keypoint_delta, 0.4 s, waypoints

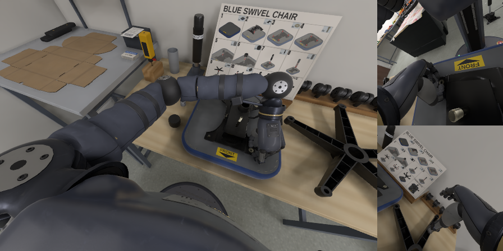R 525 194 222, 1 94 35, 2 -35 94, 94, tips 15 -8 124, 21 101 125, 4 101 125, -13 102 122, -27 99 105. L 222 418 167, 0 100 0, -5 0 100, 8, tips 18 -30 107, 18 -64 108, 7 -43 74, -10 -40 66, -21 -39 59. Base. Head 21 57. Camera 470, 0 84 55, 100 0 0

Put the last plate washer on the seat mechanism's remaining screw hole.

R500491500501501496501498504t500500500i500500500m500500500l500502499 L500391499499500505500500497t500500500i500500500m500500500l500500500 B500500500 E499500
